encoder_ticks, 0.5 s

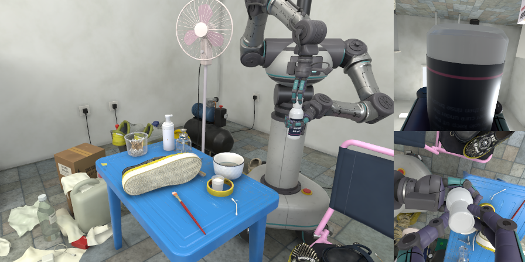R joints 140 3 29 90 -24 -57 64, 360 -78 752, 0 0 -100, 88 -47 0, 15, tips 0 -13 95, 8 13 97, -8 14 97. L joints 43 16 107 103 -16 38 152, 382 -100 684, 72 -67 -15, 68 73 0, 0, tips 0 -5 89, 8 4 90, -8 5 90. Torso joints 76. Camera 1055 -283 904, -93 -11 -35, -12 99 0
3638,2077,2376,3074,1770,1404,2771,15,0,-13,95,8,13,97,-8,14,97,2536,2227,3269,3222,1866,2480,3772,0,0,-5,89,8,4,90,-8,5,90,76

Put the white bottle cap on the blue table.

3573,2178,2513,3075,1587,1334,2216,0,0,19,68,8,-18,76,-8,-17,78,2532,2227,3270,3220,1860,2475,3775,0,0,-23,76,8,22,76,-8,20,80,76
